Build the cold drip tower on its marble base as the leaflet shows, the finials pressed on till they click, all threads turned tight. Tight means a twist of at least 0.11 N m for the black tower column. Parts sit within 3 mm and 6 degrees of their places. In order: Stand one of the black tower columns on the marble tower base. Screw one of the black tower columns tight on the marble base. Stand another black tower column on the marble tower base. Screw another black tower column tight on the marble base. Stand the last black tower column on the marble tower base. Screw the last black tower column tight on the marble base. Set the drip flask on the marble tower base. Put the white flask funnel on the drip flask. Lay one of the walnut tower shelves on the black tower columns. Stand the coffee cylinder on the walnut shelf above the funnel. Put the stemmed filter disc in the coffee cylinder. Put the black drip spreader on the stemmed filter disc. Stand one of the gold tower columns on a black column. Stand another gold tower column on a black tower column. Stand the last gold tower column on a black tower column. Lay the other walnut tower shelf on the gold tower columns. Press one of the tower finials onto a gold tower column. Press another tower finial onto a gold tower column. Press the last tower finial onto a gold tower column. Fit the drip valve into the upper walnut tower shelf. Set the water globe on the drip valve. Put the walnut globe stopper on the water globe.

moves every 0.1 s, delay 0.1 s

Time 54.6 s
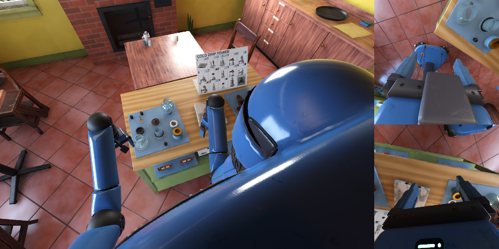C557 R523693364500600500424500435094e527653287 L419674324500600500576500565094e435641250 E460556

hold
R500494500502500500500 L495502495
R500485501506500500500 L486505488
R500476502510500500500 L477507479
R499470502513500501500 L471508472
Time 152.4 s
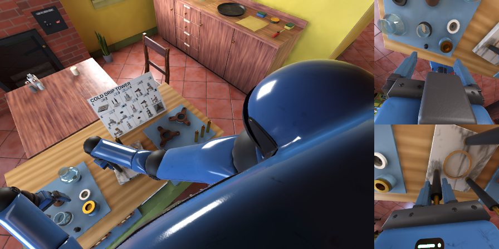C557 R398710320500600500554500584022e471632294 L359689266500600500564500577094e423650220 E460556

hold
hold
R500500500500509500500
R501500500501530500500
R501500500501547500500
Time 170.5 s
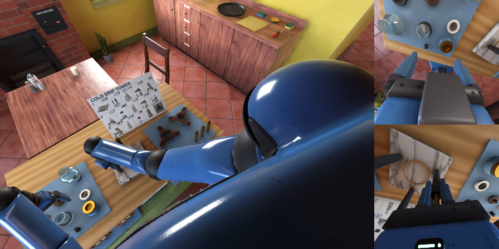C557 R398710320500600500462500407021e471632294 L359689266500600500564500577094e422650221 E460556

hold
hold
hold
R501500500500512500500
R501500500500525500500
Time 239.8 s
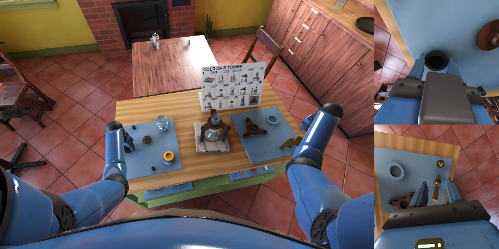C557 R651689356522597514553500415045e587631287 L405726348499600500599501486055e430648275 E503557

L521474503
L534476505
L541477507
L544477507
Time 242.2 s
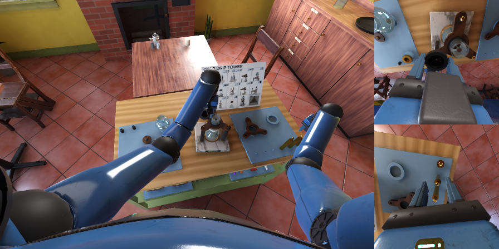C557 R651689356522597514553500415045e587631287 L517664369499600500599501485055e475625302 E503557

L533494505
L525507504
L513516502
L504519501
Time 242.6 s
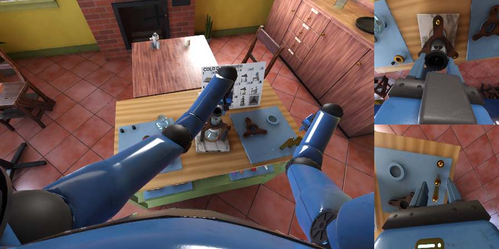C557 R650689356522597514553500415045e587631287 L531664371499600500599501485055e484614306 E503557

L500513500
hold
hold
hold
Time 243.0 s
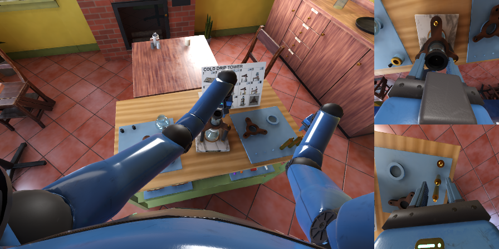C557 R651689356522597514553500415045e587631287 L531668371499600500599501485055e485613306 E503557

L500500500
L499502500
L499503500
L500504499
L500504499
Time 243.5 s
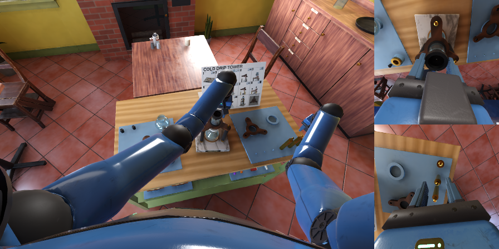C557 R651689356522597514553500415045e587631287 L531670371499600500599501485055e485614306 E503557

L500504499
L500504500
L500504500
L500504500
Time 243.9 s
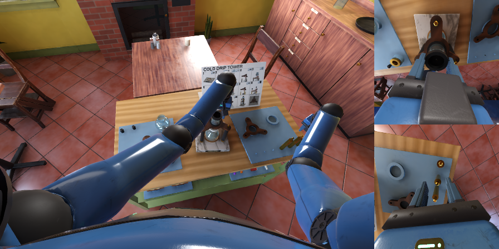C557 R651689356522597514553500415045e587631287 L531671371499600500599501485055e485614306 E503557

L500504500
L500504500
hold
hold
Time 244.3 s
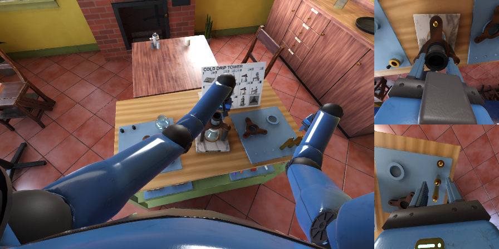C557 R651689356522597514553500415045e587631287 L531673371499600500599501485055e485613306 E503557

R500500500500500500493 L499500499500500500515
hold
L500500500
hold
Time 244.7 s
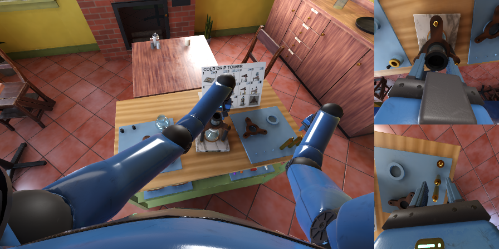C557 R651689356522597514553500415045e587631287 L531673371499600500599501485055e485614306 E503557

hold
hold
L500498500
L500488499
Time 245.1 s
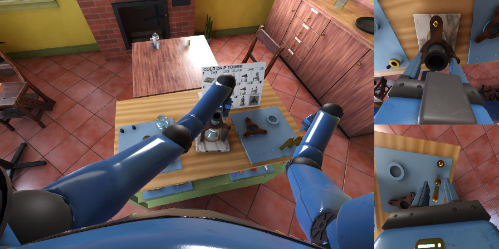C557 R651689356522597514553500415038e587631287 L531674371499600500599501485070e485614306 E503557

R500499500500501499500 L499477499
L497473496502500499500
L493474491505500497500
L488487484507500495500
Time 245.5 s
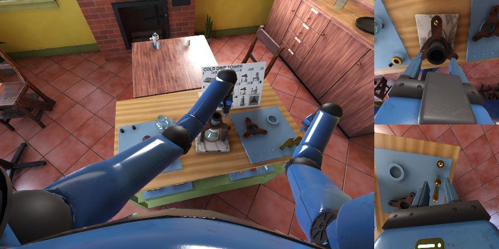C557 R651689356523597513552500414038e587631287 L530664370501600502599500485070e483619303 E503557

L484502478510500493500
L481513474512500491500
L479520471513500490500
L479525471513500490500
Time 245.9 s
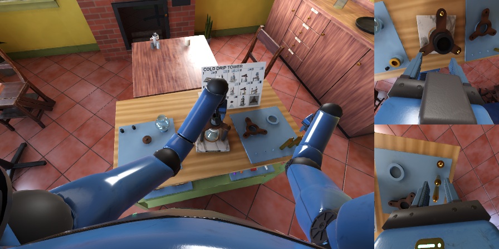C557 R651689357523597513552500414038e587631287 L524664361511598516598492484070e474634291 E503557

L480528473513500491500
L483533477511500492500
L486539481509500493500
L490543487506500496500
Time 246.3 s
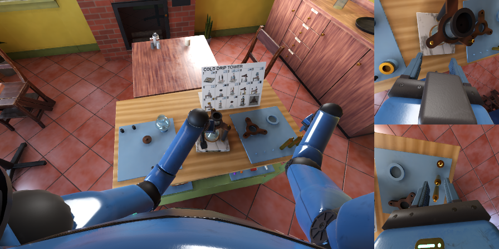C557 R651689357523596513552500414038e587631287 L516677350524591534597482482070e458649268 E503557

L494544492504500498500
L498540496
L500532498501500499500
L500517500
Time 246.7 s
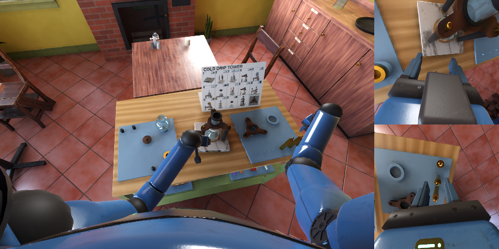C557 R651689357523596513552500414038e587631287 L513696346528587540596479481070e450653257 E503557

L499505499
hold
hold
L500500500
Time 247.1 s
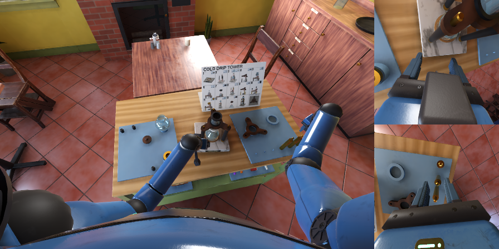C557 R651689357523596513552500414038e587631287 L513700346528587541596478480070e450653257 E503557

R500500500
R500505500
R500513500
R500522499
R500528499
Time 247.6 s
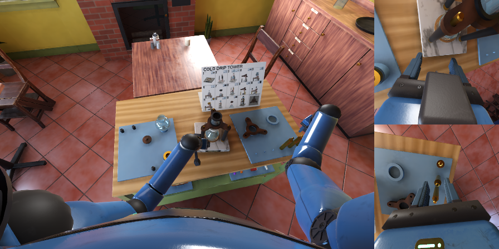C557 R651693357523597513552500414038e587631287 L513700346528587541596478480070e450653257 E503557

R500530499
R500528499
R500524500501499501500
R500518500
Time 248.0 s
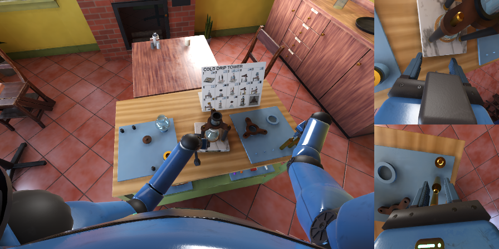C557 R651705356522597513552500414038e588630288 L513700346528587541596478480070e450653257 E503557

R499511499500500500500
hold
R500500500
hold
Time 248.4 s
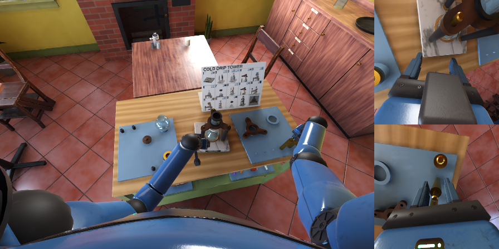C557 R650710356522597514552500415038e590627290 L513700346528587541596478480070e450653257 E503557

hold
R500499500500500500462
hold
hold
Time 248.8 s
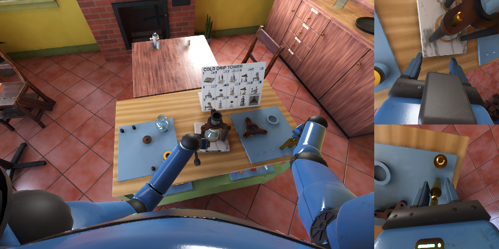C557 R651710356522597514552500415029e590627290 L513700346528587541596478480070e450653257 E503557

hold
hold
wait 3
R500487500
R500473500
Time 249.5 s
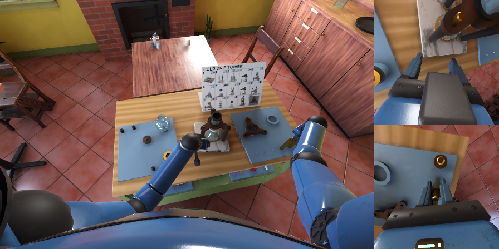C557 R651710356522597514552500415021e590627290 L513700346528587541596478480070e450653257 E503557

R499460500
R498453500
R493450502
R487451504
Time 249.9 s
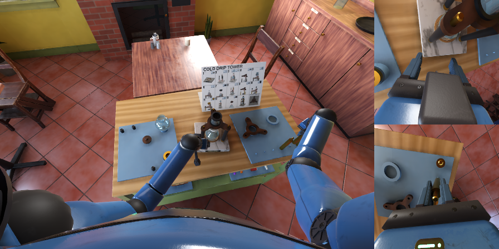C557 R650691356522597514552501415021e586632286 L513700346528587541596478480070e450653257 E503557

R477456507500501500500
R467464510500502500500
R459474512499502500500
R455481514499502500500
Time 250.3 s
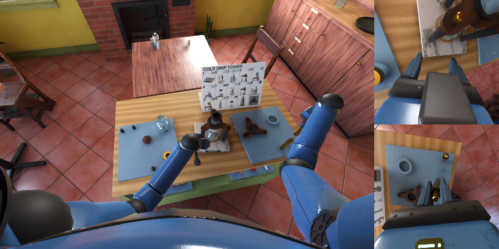C557 R638674360522596514551501414021e580634287 L513700346528587541596478480070e449653257 E503557

R452487515500502500500
R450491515500502501500
R451492515
R452492515500502500500
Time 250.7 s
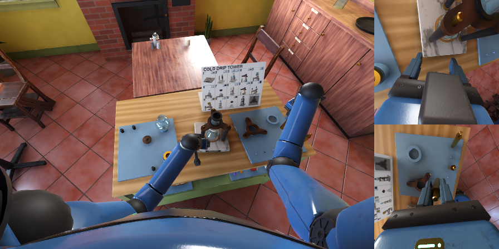C557 R619669365523597513548500413021e573636289 L513700346528587541596478480070e450653257 E503557

R451492515500502500500
R451491514500502500500
R451491514500502500500
R451492514500502500500
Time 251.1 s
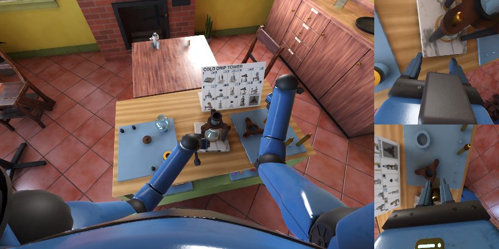C557 R595665372523597512545500411021e561636293 L513700346528587541596478480070e450653257 E503557

R451492514500502501500
R451491515500502501500
R452491515
R452492514500502500500
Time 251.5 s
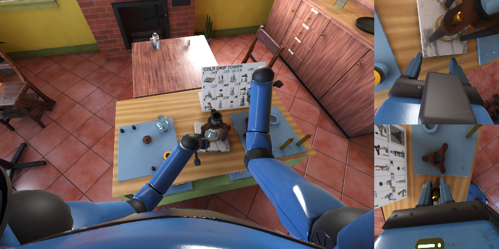C557 R573661379523597511543500410021e552633299 L513700346528587541596478480070e450653257 E503557

R451492514
R451491514500502500500
R451491514
R452491514500502501500
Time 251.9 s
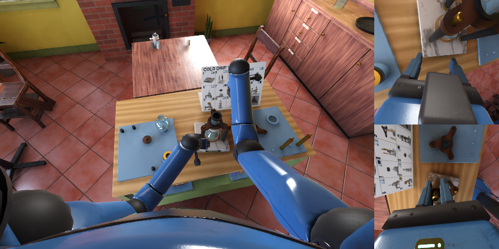C557 R553658384524597510540500408021e544629303 L513700346528587541596478480070e450653257 E503557

R457493513
R464497510501501500500
R477506506
R489512503
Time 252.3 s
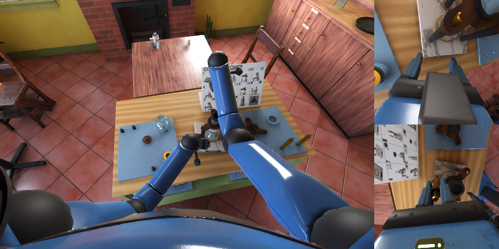C557 R534656389524597510538500407021e535622308 L513700345528587541596478480070e450653256 E503557

R496509501500500501500
hold
hold
hold
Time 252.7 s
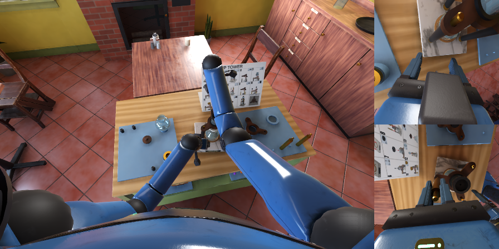C557 R531660390524597510538500407021e534621309 L513700346528587541596478480070e450653257 E503557

hold
hold
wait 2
R500499499
hold
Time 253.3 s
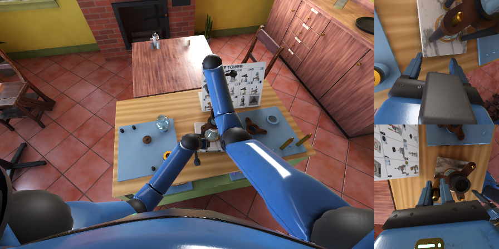C557 R531659390524597510538500407021e534621309 L513700346528587541596478480070e450653257 E503557

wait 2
R501501500
R501503500
R501503500
R501503500
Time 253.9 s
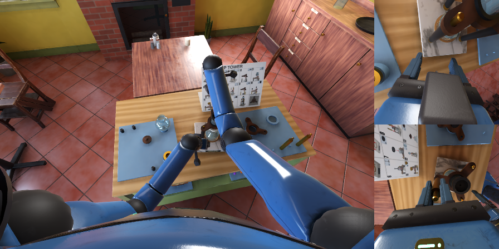C557 R531660390524597510538500407021e534621308 L513700346528587541596478480070e450653257 E503557

R500503500
R500504500
R500504500
R500505499
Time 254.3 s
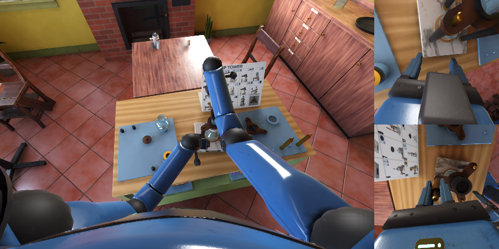C557 R532662391524597510538500407021e534622308 L513700346528587541596478480070e450653257 E503557

R500505499
R500504500
R500504500
R500504500
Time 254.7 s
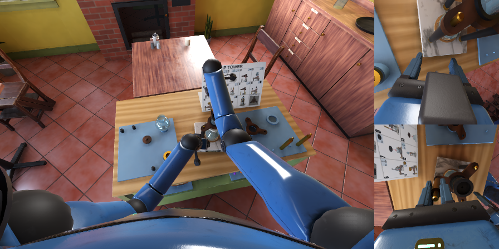C557 R532665391524597510538500407021e534622308 L513700346528587541596478480070e450653257 E503557

R500505499
R500504499
R500502500
hold
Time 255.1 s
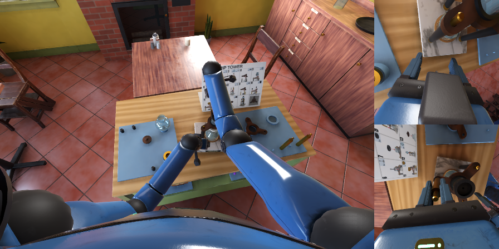C557 R532667390524597510538500407021e534623307 L513700346528587541596478480070e450653257 E503557

hold
R500501500500500500517
hold
hold
hold
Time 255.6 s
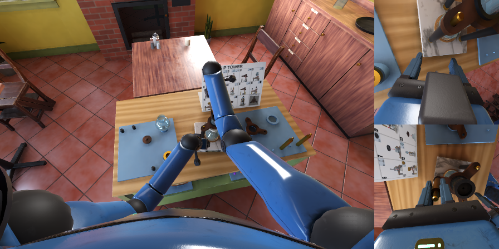C557 R532667391524597510538500407026e534622308 L513700346528587541596478480070e450653257 E503557

hold
hold
R499493499
R499482499502500500500
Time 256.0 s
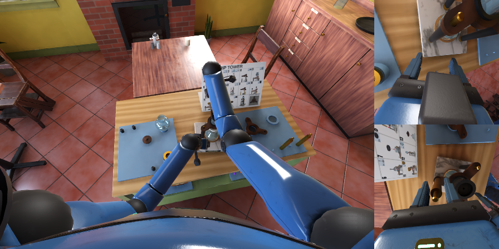C557 R532667390524597510538500407038e534623308 L513700346528587541596478480070e450653257 E503557

R500471501506500500500
R500462501510500501500
R502459499510500501500
R505465498507500500500
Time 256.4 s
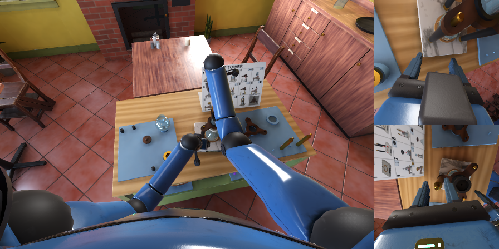C557 R532653391522595520538511408038e534624306 L513700346528587541596478480070e450653256 E503557

R513479496
R523496492501500498500
R533509489500499497500
R542516485497498496500
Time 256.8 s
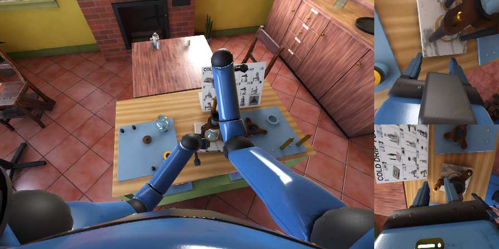C557 R542647387524594525539514409038e539629302 L513700346528587541596478480070e450653257 E503557

R546518483495498495500
R546518483495499496500
R545518483495499497500
R545518483494498497500
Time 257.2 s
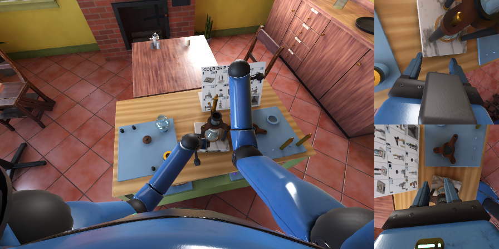C557 R562655380529594519542505409038e547634297 L513700346528587541596478480070e450653257 E503557

R546518483496498496500
R546519483499498496500
R545518483501498497500
R545517483502498497500
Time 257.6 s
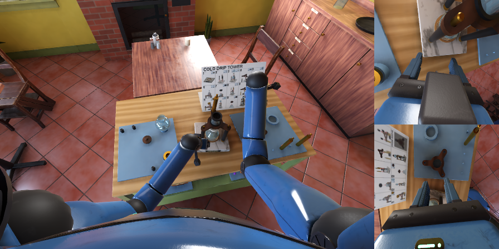C557 R583664373533593517545500411038e554639289 L513700346528587541596478480070e450653256 E503557

R546518483502498497500
R546518483501498497500
R545518484501498497500
R544518484502498496500
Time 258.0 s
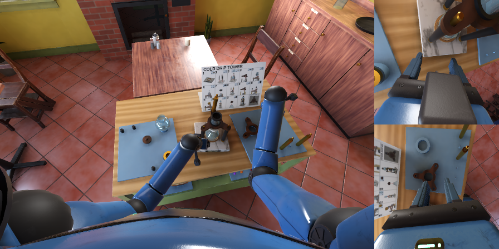C557 R601671367536591520547500412038e559643283 L513700346528587541596478480070e450653257 E503557

R545518484502499496500
R545518483501499497500
R545517483501498497500
R544517484502498497500
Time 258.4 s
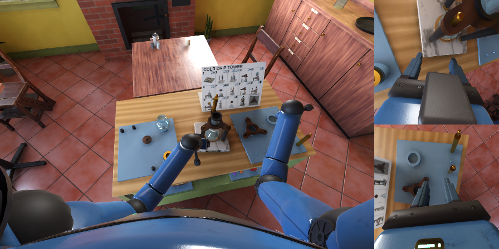C557 R621679359540589523550500413038e564645276 L513700346528587541596478480070e450653257 E503557

R538515486502498497500
R530512489501498497500
R520507493
R508502497
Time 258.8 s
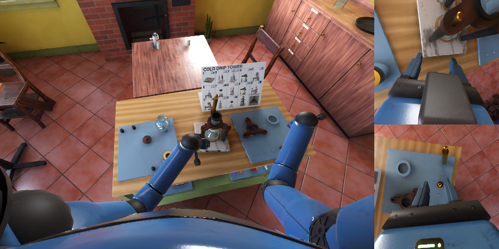C557 R637686354542587525552499415038e569646272 L513700346528587541596478480070e449653257 E503557

hold
R499499500
hold
R500504500
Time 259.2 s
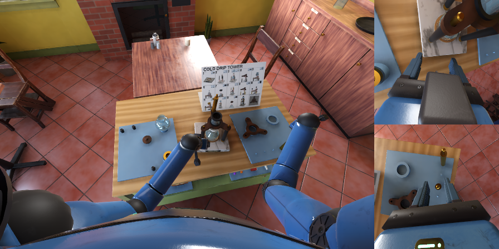C557 R638686353543587525552499415038e570646272 L513700346528587541596478480070e450653257 E503557

R500513500
R500522500
R500528501501500500500
R500529500
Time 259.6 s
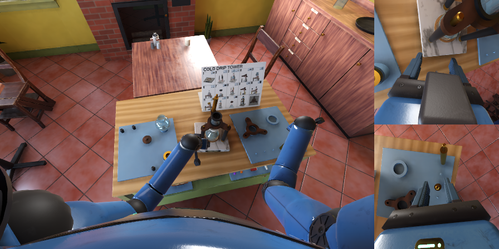C557 R638695354543587526552500415038e569646272 L513700346528587541596478480070e450653257 E503557

R499528499
R499523500
R500517501
R500511500
